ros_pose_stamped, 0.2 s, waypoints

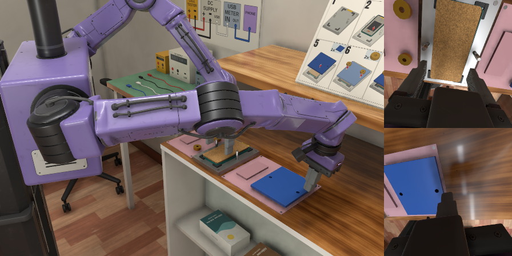R 652 -202 62, -7 15 -99, 42 -89 -17, 0. L 489 70 59, -1 0 -100, 43 -90 0, 77. Base. Camera 154 -894 654, 22 86 -46, 97 -26 -2
right_pose: {position: {x: 0.6521, y: -0.2023, z: 0.0623}, orientation: {x: -0.972, y: -0.218, z: 0.018, w: 0.081}}
right_gripper: {position: 0.0000}
left_pose: {position: {x: 0.4893, y: 0.0703, z: 0.0591}, orientation: {x: -0.976, y: -0.219, z: 0.003, w: 0.000}}
left_gripper: {position: 0.0769}
base: {forward: 0.0000, left: 0.0000, turn_left: 0.000}

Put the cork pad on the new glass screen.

right_pose: {position: {x: 0.6525, y: -0.2025, z: 0.0619}, orientation: {x: -0.972, y: -0.218, z: 0.019, w: 0.081}}
left_pose: {position: {x: 0.4900, y: 0.0695, z: 0.0418}, orientation: {x: -0.976, y: -0.217, z: 0.003, w: -0.002}}
